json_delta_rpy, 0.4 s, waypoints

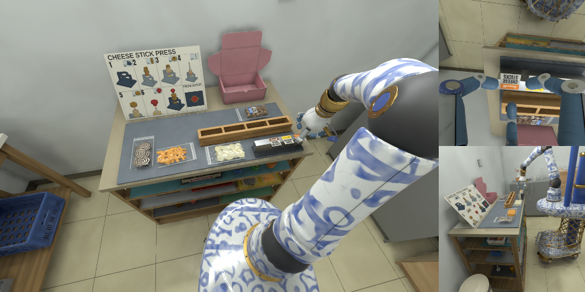R 463 -170 897, 14 3 -99, 18 98 6, 49, tips 0 -32 133, 28 16 133, -28 16 133. Base. Camera 12 154 1438, 58 2 -82, 4 -100 0

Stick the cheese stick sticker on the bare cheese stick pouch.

{"arm": {"position": {"x": 5.8, "y": -0.2, "z": -27.6}, "rotation": {"roll": 0.0, "pitch": 0.5, "yaw": -0.5}, "grip": 0.35, "thumb": {"thumb_x": 0.0, "thumb_y": -0.1, "thumb_z": 0.0}, "index": {"index_x": 0.4, "index_y": 0.2, "index_z": 0.7}, "middle": {"middle_x": -0.5, "middle_y": 0.5, "middle_z": 0.5}}, "base": {"forward": 0.0, "left": -0.1, "turn_left": 0.0}}
